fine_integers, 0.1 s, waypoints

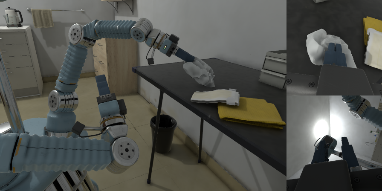R 449 -17 910, -57 61 55, -25 50 -83, 30. L 672 276 941, 89 10 -45, 11 -99 0, 2. Camera 741 -458 1104, -31 86 -41, 94 34 1
44949,-1726,91042,-9051,-4420,5453,2973,67233,27611,94125,-26252,-1482,-16087,158

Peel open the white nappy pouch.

44914,-1739,91042,-9138,-4420,5495,2973,64340,28883,89031,-26968,-1886,-14752,0
